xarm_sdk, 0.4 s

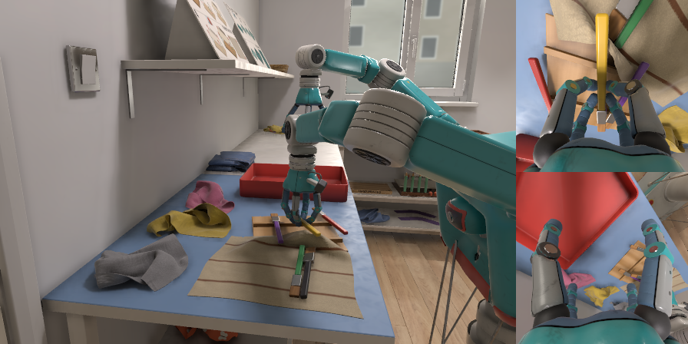R 505 -284 228, 0 0 -100, 0 100 0, 126, tips 0 -73 123, 72 0 123, 0 72 123, -72 0 123. L 503 23 54, -1 0 -100, 25 97 0, 16, tips 0 14 122, 15 0 122, 0 -15 123, -14 0 122. Base. Camera 464 825 371, 17 -95 -24, -98 -18 0
right.set_servo_cartesian([505.4, -284.3, 228.3, -180.0, -0.2, -180.0])
right.set_gripper_position(850)
right.move_thumb(0.0, -72.5, 123.2)
right.move_index(72.4, 0.0, 123.3)
right.move_middle(0.0, 72.4, 123.3)
right.move_ring(-72.4, 0.0, 123.3)
left.set_servo_cartesian([503.0, 23.1, 54.3, 180.0, -0.4, 165.5])
left.set_gripper_position(107)
left.move_thumb(0.0, 14.1, 122.4)
left.move_index(14.9, 0.0, 122.3)
left.move_middle(0.0, -15.2, 122.5)
left.move_ring(-13.9, 0.0, 122.5)
base.move(0.0, 0.0, 0.0)

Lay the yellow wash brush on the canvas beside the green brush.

right.set_servo_cartesian([505.2, -284.4, 228.6, -180.0, -0.1, -180.0])
left.set_servo_cartesian([500.8, 67.7, 64.7, 179.7, -0.2, 154.6])
left.set_gripper_position(9)
left.move_thumb(0.0, 6.7, 118.5)
left.move_index(3.3, 0.0, 116.6)
left.move_middle(0.0, -3.5, 116.9)
left.move_ring(-2.1, 0.0, 116.7)
